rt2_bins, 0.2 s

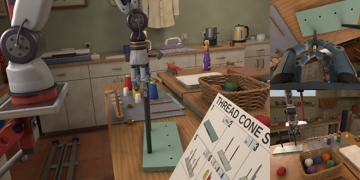R 620 -21 202, 0 0 -100, -35 -94 0, 9, tips 19 -12 146, 18 13 146, -18 6 144, -18 -4 143. Base. Camera 486 -947 458, 11 96 -27, 99 -14 -8

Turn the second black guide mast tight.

0 132 132 128 128 128 40 255 128 128 128 128 128 128 128 128 128 128 128 128 128 128 128
